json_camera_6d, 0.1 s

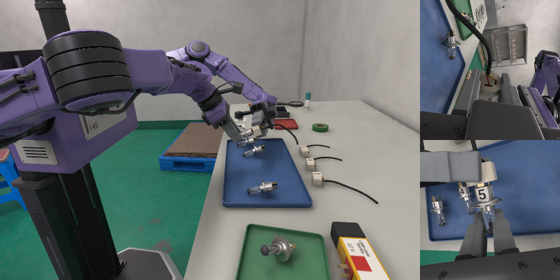R 78 -14 715, 57 69 44, -4 56 -83, 15. L 145 -35 703, -28 47 -84, -42 -84 -33, 29. Camera 382, -7 -92 -38
{"right": {"position": [0.078, -0.014, 0.715], "rotation": [0.821, -0.455, -0.345, -0.037, 0.560, -0.827], "gripper": 0.015}, "left": {"position": [0.145, -0.035, 0.703], "rotation": [0.863, -0.255, -0.436, -0.418, -0.845, -0.333], "gripper": 0.029}}

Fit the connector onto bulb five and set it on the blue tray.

{"right": {"position": [0.084, -0.015, 0.712], "rotation": [0.815, -0.460, -0.351, -0.038, 0.562, -0.826], "gripper": 0.000}, "left": {"position": [0.140, -0.031, 0.701], "rotation": [0.795, -0.163, -0.584, -0.419, -0.845, -0.334], "gripper": 0.001}}
